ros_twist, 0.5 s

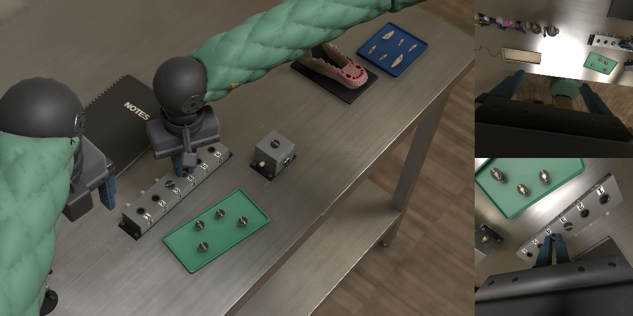R 761 58 47, 1 0 -100, 38 93 1, 9. L 645 345 306, 0 0 -100, 0 -100 0, 110. Camera 152 577 1147, 41 -44 -80, -70 -72 4

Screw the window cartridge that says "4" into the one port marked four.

right_twist: {linear: {x: -0.001, y: 0.000, z: -0.001}, angular: {x: -0.01, y: 0.01, z: -2.05}}
right_gripper: {position: 0.009}
left_twist: {linear: {x: 0.000, y: 0.000, z: 0.000}, angular: {x: 0.00, y: 0.00, z: 0.00}}
left_gripper: {position: 0.110}
